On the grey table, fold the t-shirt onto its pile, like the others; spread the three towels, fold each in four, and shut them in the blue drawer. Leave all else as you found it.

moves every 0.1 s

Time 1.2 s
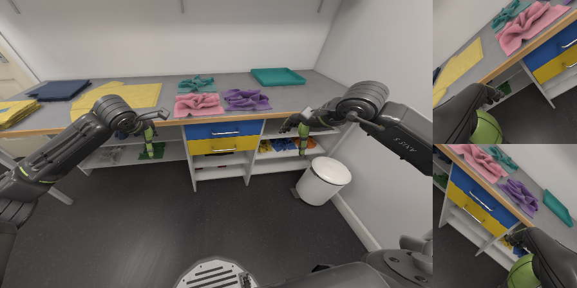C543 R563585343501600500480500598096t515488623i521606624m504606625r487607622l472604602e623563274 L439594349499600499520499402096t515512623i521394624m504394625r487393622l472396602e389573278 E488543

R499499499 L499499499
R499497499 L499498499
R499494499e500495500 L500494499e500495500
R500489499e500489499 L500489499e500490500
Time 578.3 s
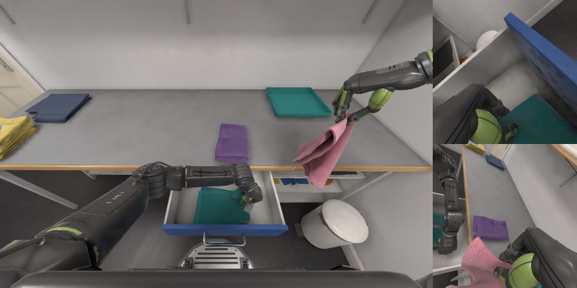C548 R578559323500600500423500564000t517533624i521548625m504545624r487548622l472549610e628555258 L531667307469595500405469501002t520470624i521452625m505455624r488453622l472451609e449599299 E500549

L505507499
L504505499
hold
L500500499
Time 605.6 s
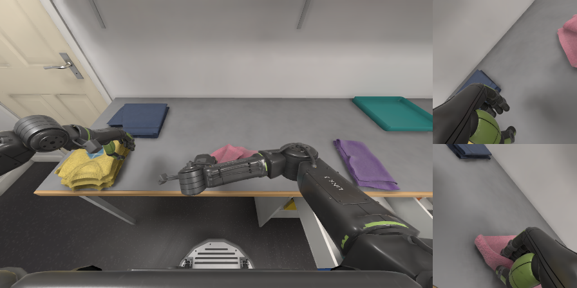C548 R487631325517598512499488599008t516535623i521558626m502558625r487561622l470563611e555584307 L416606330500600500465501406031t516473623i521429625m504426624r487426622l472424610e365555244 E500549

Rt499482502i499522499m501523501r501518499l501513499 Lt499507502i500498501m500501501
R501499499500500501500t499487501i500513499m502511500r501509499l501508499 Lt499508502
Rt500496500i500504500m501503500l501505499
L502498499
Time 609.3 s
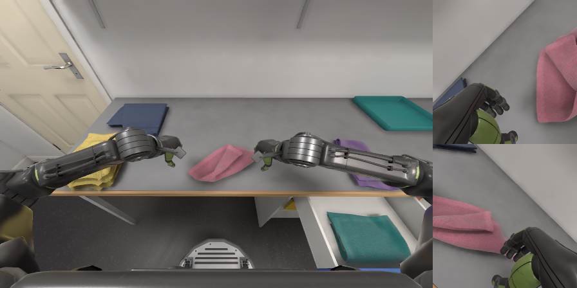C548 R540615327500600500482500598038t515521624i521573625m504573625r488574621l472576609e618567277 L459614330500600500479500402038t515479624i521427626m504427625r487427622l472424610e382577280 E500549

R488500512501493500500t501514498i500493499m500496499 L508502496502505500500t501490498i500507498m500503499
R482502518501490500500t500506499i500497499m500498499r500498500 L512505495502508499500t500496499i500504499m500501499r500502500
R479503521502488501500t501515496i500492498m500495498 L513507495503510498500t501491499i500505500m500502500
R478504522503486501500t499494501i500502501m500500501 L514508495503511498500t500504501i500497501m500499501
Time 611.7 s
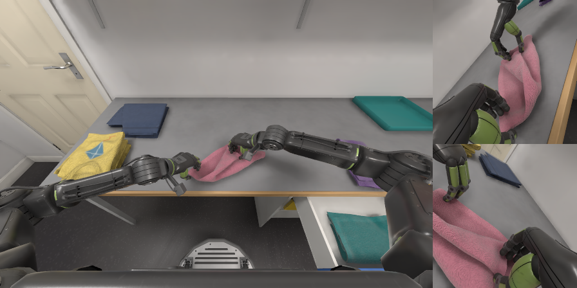C549 R521629347495600506432492573031t514524624i521570626m504570626r488571621l472573609e606573290 L474632325509599512439515422032t515476624i521430625m504430625r487429622l472427610e382586274 E500549

R499507497 L501507499
R499506497t501499501 L501506499
R500506497 L501505498
R500507497499499500500t502498501 L500504499
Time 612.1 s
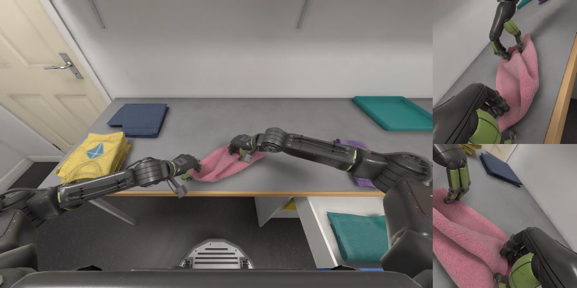C548 R521631346495600506432492573030t514525624i521570626m504570625r488571621l472573609e606574290 L474635325509599512439515422032t515476624i521430625m504430625r487429622l472427610e383588273 E500549

L500503499
Rt502497500
Rt502496500 Lt500501501i501500500
hold
Rm500501500
R499504498498500499500t502496501
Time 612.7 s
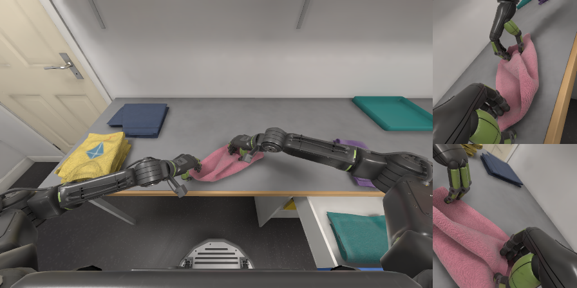C548 R521631347495600506432492573031t514524624i521570626m504570625r488571621l472573609e606575290 L474635325509599512439515422032t515476624i521430625m504430625r487429622l472427610e383588274 E500549

R499503498497500498500 L500502499t500502500
R500502498497500497500t503496501i500500499
R500502498497500497500t503496501
hold
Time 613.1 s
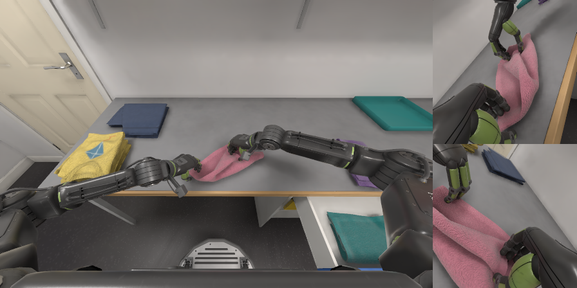C548 R521631347498600502432497573032t515524624i521571625m504570625r488571621l472573609e604573291 L474635325509599512439515422032t515476624i521430625m504430625r487429622l472427610e383588273 E500549

Rt502496501
Li499500500
Rt500502500i500501501m500499500r500496500l500496500 Lm500499499
Rt500510498i500497500m500498500 Lt500497501i500505500m500505500r500505500l500505500
R499502499t502525493i500489498m500493499r500496500l500496500 L500501500t500496500
R498502500t504538484i500480494m500489496r500497500 L501502501t500495500i500505500r500505500l500505500
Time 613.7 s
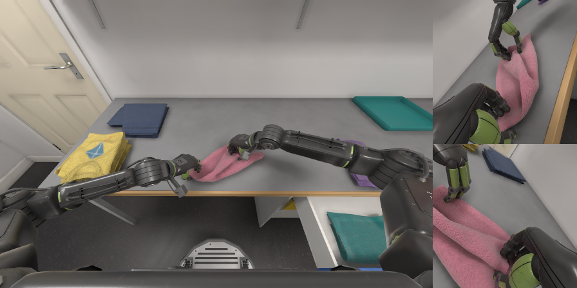C548 R520631347498600502432498573022t516531623i521568625m504569625r488567621l472569609e604573292 L474635325509599512439515422028t515476625i521433625m504433625r487433622l472430610e383588274 E500549

R497502502t505538481i500478493m501487496r500497500l500497500 L502502503t500494500i500505500m500505500r500505500l501506500
R497502502t504527485i499481493m501488496r500496500l500496500 L502502503i500505500m500505500r500505500l501506500
R497501502i499480493m501489497r500496500l500496500 L502501502t500494500i500505500m500505500r500505500l500506500
R497501502t503526485i499480493m500488497r500496500l500496500 L502501502t501493499i500505500m500505500r500505500l500506500
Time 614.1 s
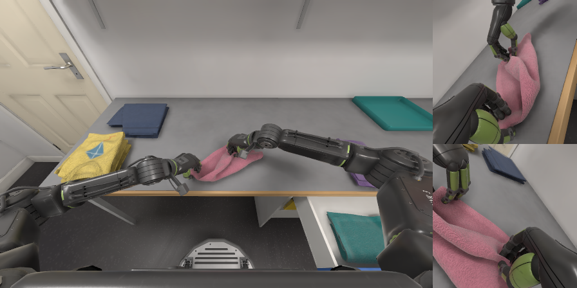C548 R519631348498600502432498573004t517544619i521563624m504563624r488563621l472565609e602574293 L475635326509599512439515422018t514471625i521438625m504438625r487439622l473437610e384588275 E500549

R497501503i499479492r500497500l500497500 L502501502t501493499i500505500m500505500r500505500l500506500
R496501503t504528484i499479492m500488496r500497500l500497500 L502501502t500493499i500506500m500505500r500505500l500506500
R496501503t504529483i499478491m500488495r500497500l500497500 L502501502i500506500m500505500r500505500l500506500
R497501503 L502501502t500498500i500507500m500505500r500505500l500506499
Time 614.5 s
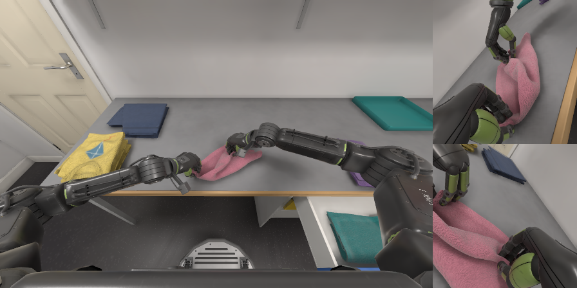C548 R518631349499600501432498573003t517544620i522562625m504561624r488559621l472561609e601574294 L476635327509599512439515422009t514468625i521444626m504444625r487445622l472445610e385589276 E500549

R497501502t503530482m501488495r500498500l500498500 Li500507499m500505500r500506500l500506499
Ri497478491 Li500508498m500505500r500506500
Rm501488495l500499500 L500502500m500506500r500505500
Ri497477491r500499500l500499500 Li499503499m500506499
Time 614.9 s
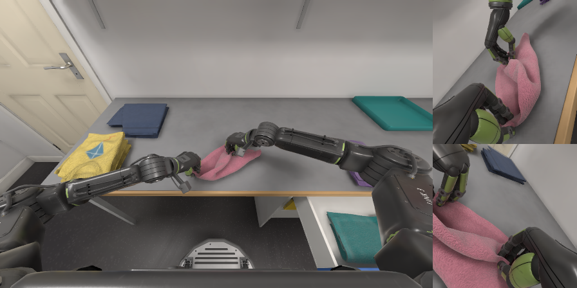C548 R517631350499600501432498573002t517544620i523562625m504561624r488557621l472559609e600574294 L477635328509599512439515422008t514471626i522449626m504448626r487451622l472451609e385589276 E500549

Rt504531481i497477490m500487495l500499500 Lt502483496i499507498m500503498
Rr500499500l500499500 Lt504466487i498516493m501507495
R499501499t503532481i495477490r500499500l500499500 Lt507452476i497524488m501512493
Rm501487495l500499500 Lt508451472i497526486m501513492
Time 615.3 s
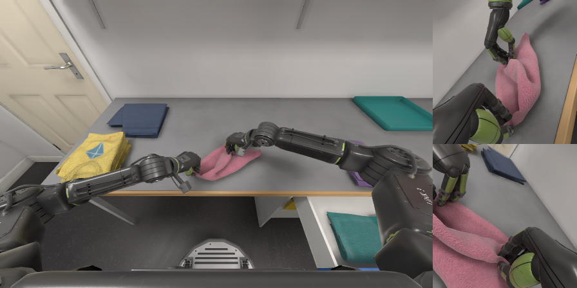C548 R517631350498600501432498573002t516544620i521562625m503560625r488556621l472558609e600574295 L477635328509599512439515422004t513467625i520449626m503449625r487452622l472451609e385589276 E500549

Ri499476490r500499500l500499500 Lt509452473m502513493
Rm502487495l500499500 Li497527486m502514493
Rt506532480r500499500l500499500
Rt506533480i503475489m501487494l500499500 Lt508452473
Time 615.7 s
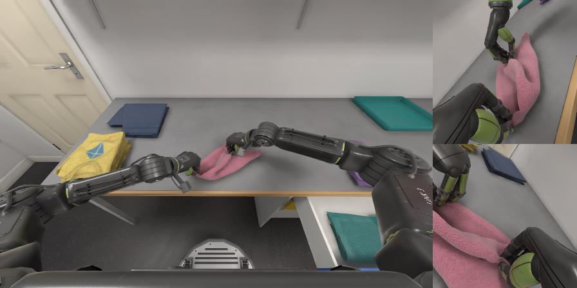C548 R517631350498600501432498573001t515544621i517561625m504559625r488555621l472557609e600574295 L477635328509599512439515422003t514467625i521450626m506449626r487452622l472451609e385589276 E500549

Rr500499500
Rm501486494
R501498499500501500500l500499500 L500499498
R502494498500502500500 L500496498499499501500
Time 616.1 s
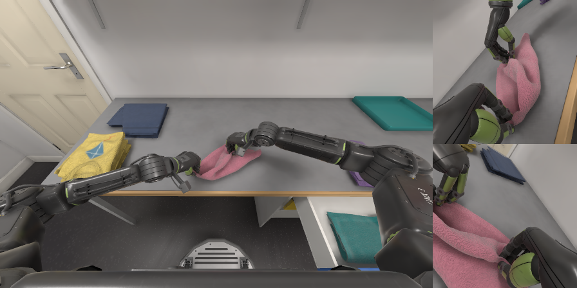C548 R518631349498600501433498574001t516544621i519562625m503560626r488554621l472556609e601574294 L477634328509599512439515422003t514467625i522450626m507449626r487452622l472451609e385589276 E500549

R503490497500502500500r500499500 L499493498499498501500
R503488497500502500500 L499490498499497501500
R503486497501503501500 L499488497499497501500
R504486497501503501500t505533479 L499487497499498501500e500493506
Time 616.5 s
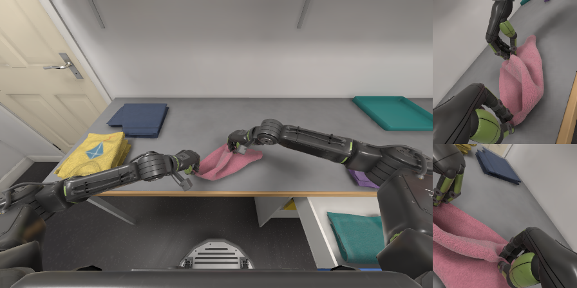C549 R519626348498600502435497576001t516545621i519562625m503560626r488553621l473556609e603572293 L476630327507599511442513419003t514467625i521450626m507449626r487452622l472451609e386588277 E500549

R504486497500503500500 L499488498499497501500e500493506
R503487497500502500500 L499489499499497501500
R502488497500502500500 L500490499499498500500
R502491497500502500500 L500491499499499500500
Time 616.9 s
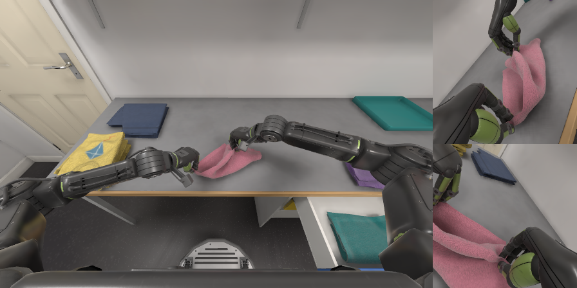C549 R520621347498600502438497578001t516545621i519562625m503560626r488553621l473556609e604570292 L476626326506599509445511417003t514467625i521450626m507449626r487452622l472451609e386586279 E500549

R501494499
hold
R500499499 L500499499
hold
L500499499500499500500
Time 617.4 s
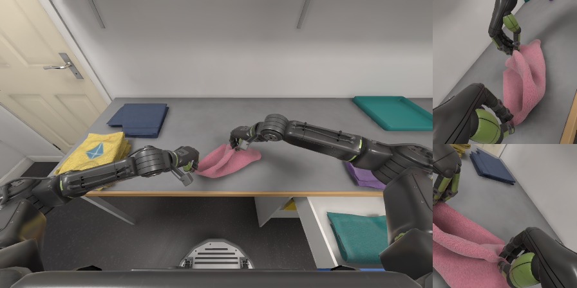C549 R520620347498600502438497579001t516545621i519562625m503560626r488553621l473556609e604570292 L476625327506599509445511417003t514467625i521450626m507449626r487452622l472451609e386585279 E500549

hold
R501496499501501500500 L500496500
R503492499501503500500 L499490503500498500500
R504487499500504500500 L498485505499496501500
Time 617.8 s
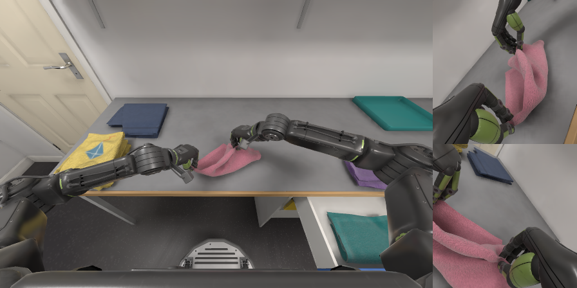C549 R521618347498600503441496580001t516545621i519562625m503560626r488553621l473556609e605569292 L475623328505599509448510415003t514467625i521450626m507449626r487452622l472451609e386585280 E500549

R504485499500504500500 L498482506499495501500
R505483498500505500500 L498480507499495500500
R505482498500506500500e503489500 L498479508499495500500
R506481499500506500500 L498477509499494501500
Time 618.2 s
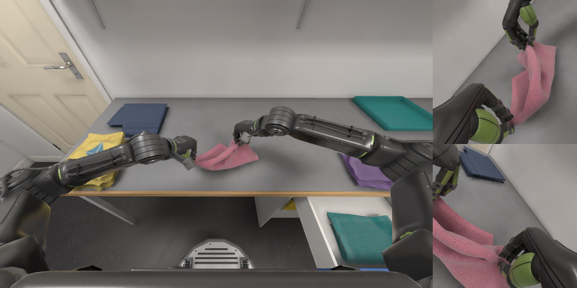C549 R523611347498600503447496585001t516545621i519562625m503560626r488553621l473556609e606566292 L474614331504600508455509411003t514467625i521450625m507448626r487452623l472451609e388582284 E500549

R506482499500506500500 L498477508499494501500
R506482498500506500500 L498478508500494500500
R505482498500505500500 L497479508500494500500
R504484498500504500500 L498482507499495501500
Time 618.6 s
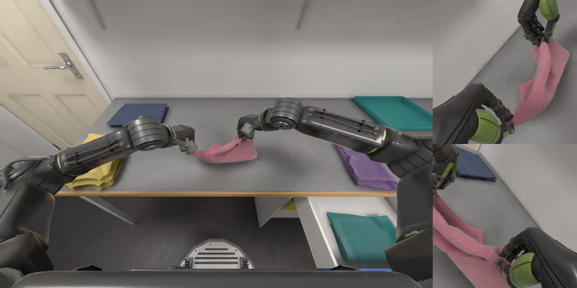C549 R526604347498600503455496589001t515545621i519562625m503560626r488553621l473556609e607562291 L473605335503600507463508408003t513467625i521450625m507448626r487451623l472451609e390578288 E500549

R504487499500504500500 L499484505499496501500
R503491499500503500500 L499488503500497500500
R501495499i500474489 L499494501
hold
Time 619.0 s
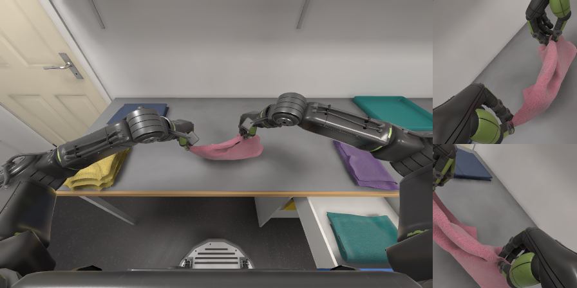C549 R527601347498600503458496590001t516544621i522561626m503560626r488553621l473556609e607561291 L473602337502600507466507406003t513467625i521450625m507448626r487451623l472451609e392576291 E500549

hold
Rt504534479m501485493l500499500
hold
Rr500499500
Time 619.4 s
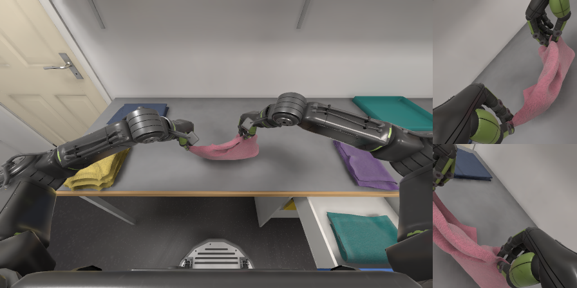C549 R527601347498600503458496590001t517544622i523561626m503559626r488553621l473555609e607561291 L473602337502600507466507406003t513467625i521450625m507448626r487451623l472451609e392576291 E500549

Rt504535478 L499499499
R499498500i496474488
Rm502485493
R500499499l500499500
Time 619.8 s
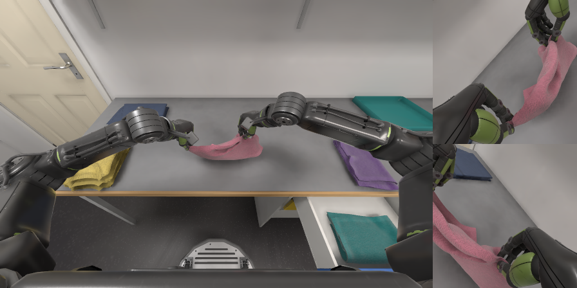C549 R526601347498600503458496590000t517545622i523561626m504559626r488552621l473555609e607561292 L473602337502600507466507406003t513467625i521450625m507448626r487451623l472451609e392576290 E500549

hold
hold
hold
hold
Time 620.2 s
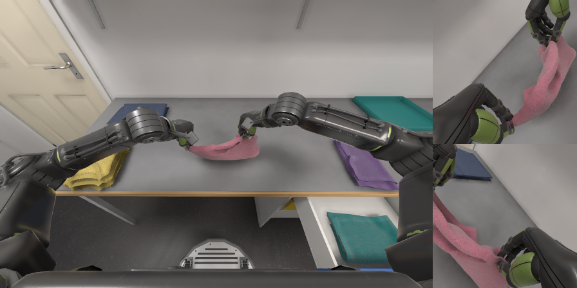C549 R527601347498600503458496590000t517545622i523561626m505559626r488552621l473554609e607561291 L473602337502600507466507406003t513467625i521450625m507448626r487451623l472451609e391576290 E500549

Rm500485493
hold
hold
Ri497473488r500499500
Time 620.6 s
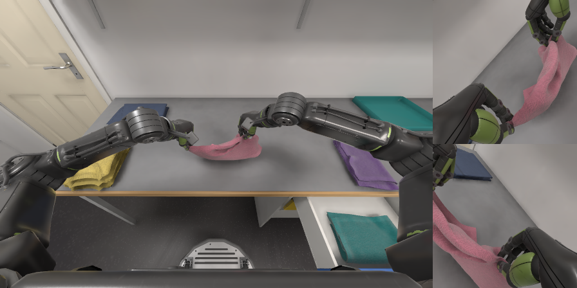C549 R527601347498600503457496590000t517544622i523561626m503558626r488552621l473554609e607561291 L473602337502600507466507406003t513467625i521450625m507448626r487451623l472451609e391576290 E500549

hold
hold
Rt505535478
hold
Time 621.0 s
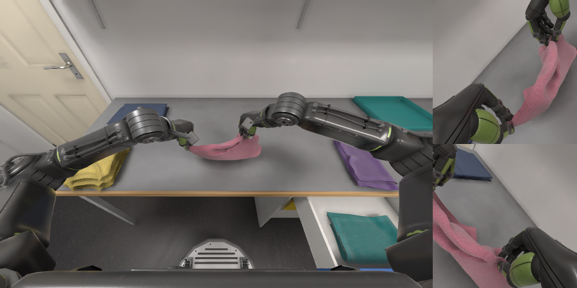C549 R527601347498600503457496590000t516545622i520562626m503558626r488551621l473554609e607561291 L473602337502600507466507406003t513467625i521450625m507448626r487451623l472451609e392576290 E500549

Rm502485493
hold
Rl500499500
Rt505536477i499472487
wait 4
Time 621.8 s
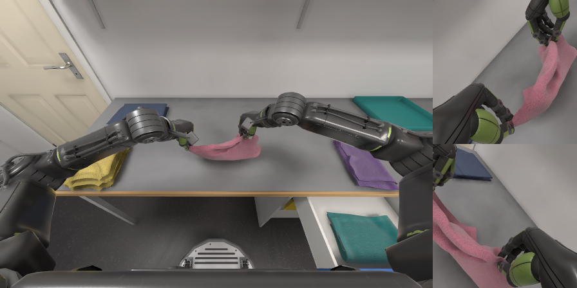C549 R527601347498600503457496590000t517545622i521562626m503558626r488551621l473553609e607561291 L473602337502600507466507406003t513467625i521450625m507448626r487451623l472451609e392576290 E500549

R498498499499502504500 L500490500501499500500
R495498499499503508500 L500480502502498500500
R494499498499504509500 L500475502502497499500
R493500498498504510500 L501473502502496499500
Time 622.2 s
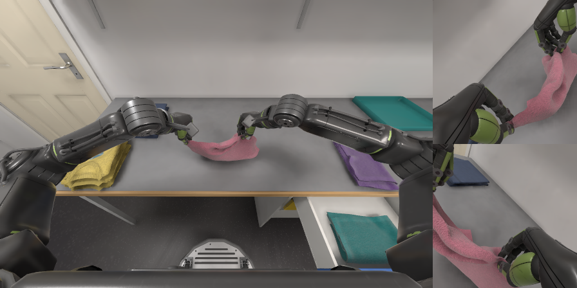C549 R524601347487599502462494592000t517545622i521562626m503558626r488551621l473553609e608563290 L473594338503600509469510405003t513467625i521450625m507448626r487451623l472451609e393573292 E500549

R492499498498504512500 L501471502502496499500m498515492e505484510
R491499498498505513500 L501470503503496499500
R490499498498505513500 L501469502503496499500
R488499497498505514500e501508496 L502468501503496500500
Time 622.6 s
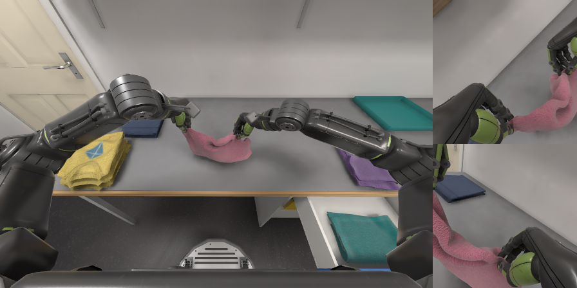C549 R519600346469595500471490595000t517545622i521562626m503558626r488551621l473553609e609566288 L473580340503599514475514404003t512467625i521450625m504448626r487451623l472451609e395566297 E500549

R488500497498506515500e502508495 L502468501504495500500
R488500497497505516500 L503468500504495499500
R487501497497504517500 L503469500503496499500
R486502497497504517500 L504470500504497499500
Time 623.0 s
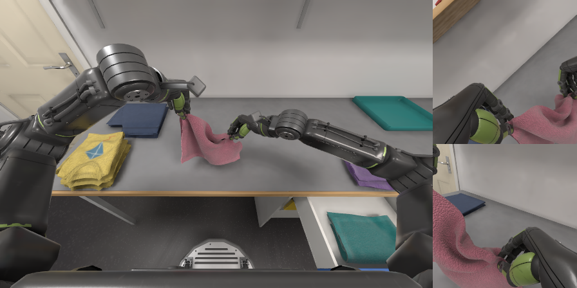C549 R512601345446584499481489597000t517545622i521562626m503558626r488551621l473553609e610571286 L475567341503598520482520404003t512467625i521450625m504448626r487451623l472451609e399559301 E500549

R486503497497504517500 L505471500504497499500
R486503497497504517500 L505472499504496499500e508477506
R486504497497504517500 L506475499504496500500e504471503
R486504497497503516500 L506477499504497500500e504471501
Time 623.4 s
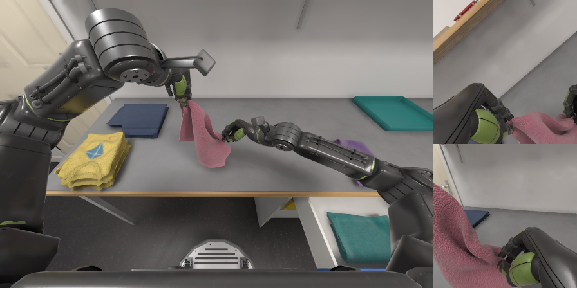C549 R505602344426568499489490599000t517545622i521562626m503558626r488551621l473553609e609579283 L477556341503597526487526404003t512466625i521450625m504448626r487451623l472451609e403550303 E500549

R486504497497503514500 L506479499503497499500e503475500
R487504497497503513500 L505481499503498499500e505480500
R488504497498503512500 L505483499503498499500e505483500
R490504497498502510500 L505486499502498500500e503480498
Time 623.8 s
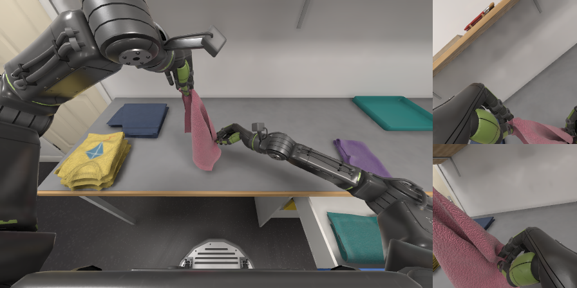C549 R499603343415552500495492600000t517545622i521562626m503558626r488551621l473553609e607588280 L480548342503595530491530405003t512466625i521450625m504448627r487451623l472451609e405540303 E500549

R494501498499501506500 L503491499501499500500
R498500499
hold
hold
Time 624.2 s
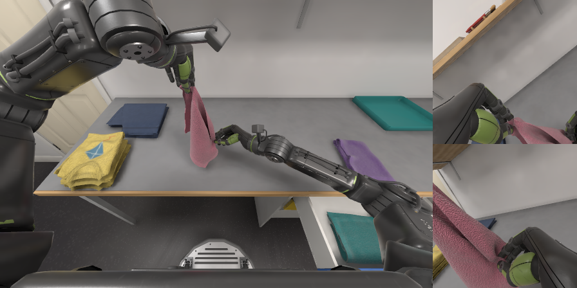C549 R498604343413549500496492600000t517545622i521562626m503558626r488551621l473553609e606591279 L480547342502595530491530405003t512466625i521450626m504448627r487451623l472451609e405536303 E500549

hold
L499498498
hold
hold
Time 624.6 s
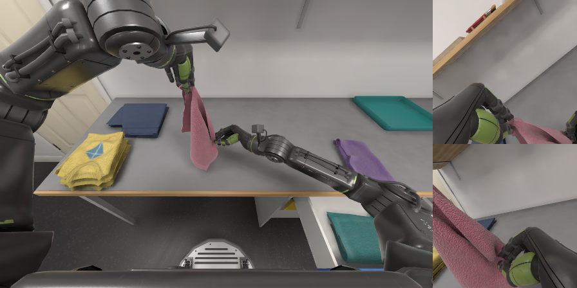C549 R498604343413549500496492600000t517545622i521562626m503558626r488551621l473553609e606591279 L480547342502595530491530405003t512466625i521450626m504448627r487451623l472451609e405536303 E500549

hold
hold
hold
hold
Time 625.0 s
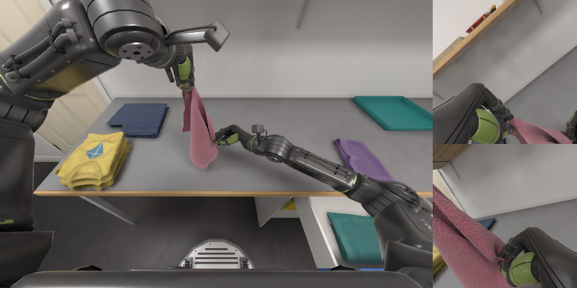C549 R498604343413550500496492600000t517545622i521562626m503558626r488551621l473553609e606591279 L480547342502595530491531405003t512466625i521450626m504448627r487451623l472451609e405536303 E500549

hold
hold
hold
hold
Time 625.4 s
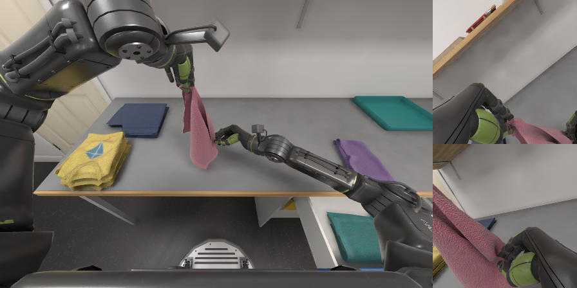C549 R498604343413550500496492600000t517545622i521562626m503558626r488551621l473553609e606591279 L480547342502595530491531405003t512466625i521450626m504448627r487451623l472451609e405536303 E500549

hold
hold
hold
hold
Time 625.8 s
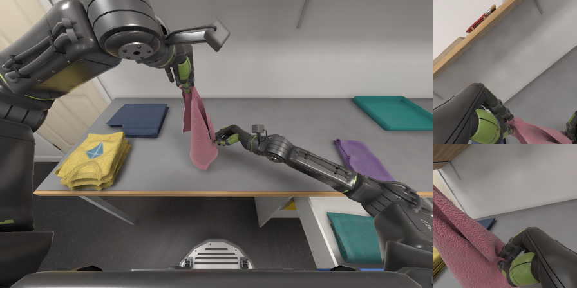C549 R498604343413550500496492600000t517545622i521562626m503558626r488551621l473553609e606591279 L480547342502595530491531405003t512466625i521450626m504448627r487451623l472451609e405536303 E500549

hold
hold
hold
hold
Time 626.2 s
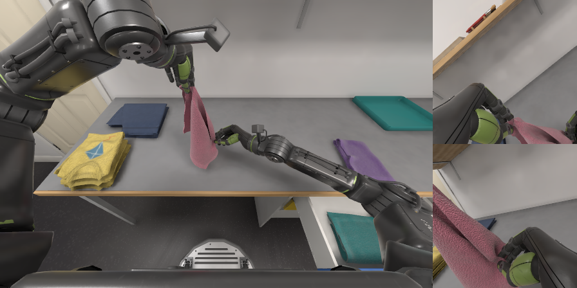C549 R498604343413550500496492600000t517545622i521562626m503558626r488551621l473553609e606591279 L480547342502595530491531405003t512466625i521450626m504448627r487451623l472451609e405536303 E500549

hold
hold
hold
hold
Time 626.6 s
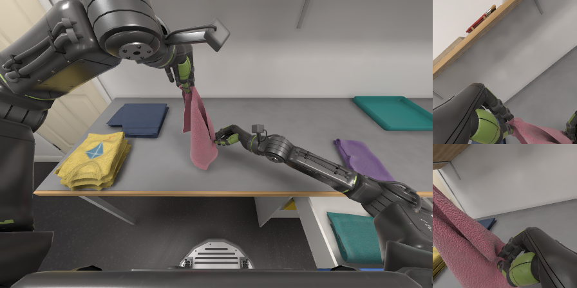C549 R498604343413550500496492600000t517545622i521562626m503558626r488551621l473553609e606591279 L480547342502595530491531405003t512466625i521450626m504448627r487451623l472451609e405536303 E500549

hold
hold
hold
Rt504533479i498473488m501486492l500501500
Rt501517491i499485494m501496496r499508501l498509501
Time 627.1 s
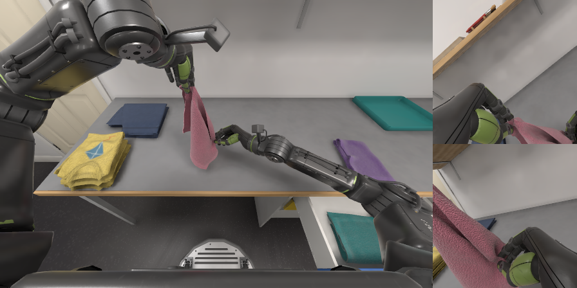C549 R498604343413550500496492600000t517545622i522562626m503558626r488551621l473553609e606591279 L480547342502595530491531405003t512466625i521450626m504448627r487451623l472451609e405536303 E500549

Rt498488502i499505499m501511499r499519501l498519501
Rt497471503i499515499m501514499r500522500l499522501
Rt498469502i499516499m500518499r501515499
Rt499478501m500512500r501511499l501510499
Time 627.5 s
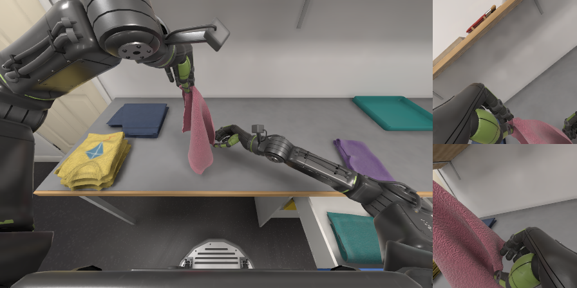C549 R498604343413550500496492600036t515522625i521574625m504572625r488573622l471575610e606591279 L480547342502595530491531405003t512466625i521450626m504448627r487451623l472451609e405536303 E500549

Rt500493500i500504500m500506500r500506500l501505499
hold
Rt500502500
hold
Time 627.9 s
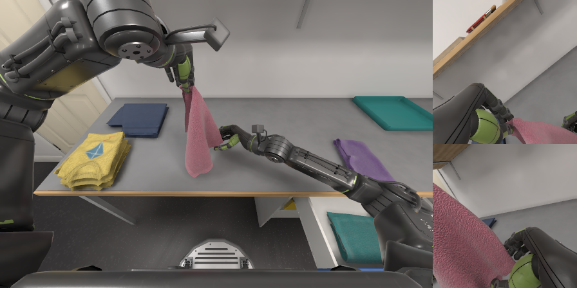C549 R498604343413550500496492600048t515515625i521578625m504578625r488578622l472580609e606591279 L480547342503595530491531405003t512466625i521450626m504448627r487451623l472451609e405536303 E500549

hold
hold
hold
hold
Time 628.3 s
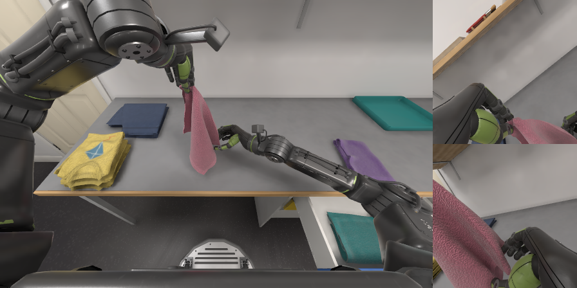C549 R498604343413550500496492600047t515516624i521578625m504578625r488578622l472580609e606591279 L480547342502595530491530405003t512466625i521450626m504448627r487451623l472451609e405536303 E500549

hold
R500499499
R501499499
hold
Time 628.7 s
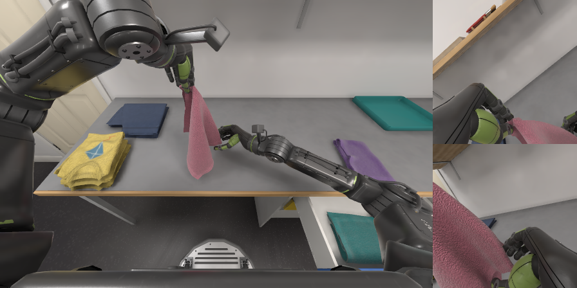C549 R499604343413550500496492600047t515516624i521578625m504578625r488578622l472580609e606591279 L480547342502595530491530405003t512466625i521450626m504448627r487451623l472451609e405536303 E500549

R501499499
R502498499
R504498499
R507497498
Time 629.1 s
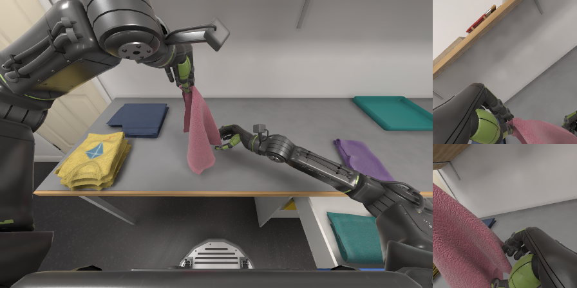C549 R500604343413550500496492600047t515516624i521578625m504578625r488578622l472580609e607590278 L480547342503595530491530405003t512466625i521450626m504448627r487451623l472451609e405536303 E500549

R509497498
R509496499
R509496499
R509497499
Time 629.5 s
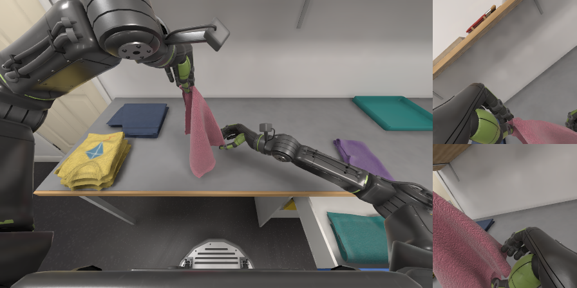C549 R504602343413550500496492600047t515516624i521578625m504578625r488578622l472580609e610588277 L480547342502595530491530405003t512466625i521450626m504448627r487451623l472451609e405536303 E500549

R507497499
hold
R500499499
hold
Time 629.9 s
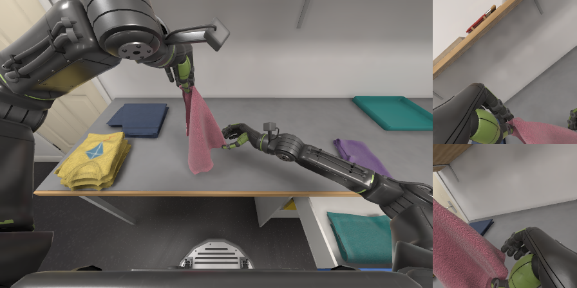C549 R506602343413550500496492600047t515516624i521578625m504578625r488578622l472580609e611586276 L480547342502595530491530405003t512466625i521450626m504448627r487451623l472451609e405536303 E500549

R500499499
hold
hold
hold
